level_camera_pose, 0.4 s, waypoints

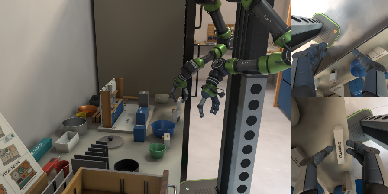R 224 569 1618, 0 100 0, 96 0 -28, 34, tips 0 -26 145, 12 25 147, -12 25 146. L 311 490 1197, 0 100 0, -82 0 -57, 65, tips 0 42 145, 12 -40 146, -12 -41 147. Base. Camera 640, 0 32 95, 100 0 0
R556642654500600500596500472034t500500500i500500500m500500500 L578623549500600500418500443065t500500500i500500500m500500500 B500500500

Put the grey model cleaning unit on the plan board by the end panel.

R556645654499600500596501471033t500501500i500498500m500498500 L578623549500600500417500444065m500500499
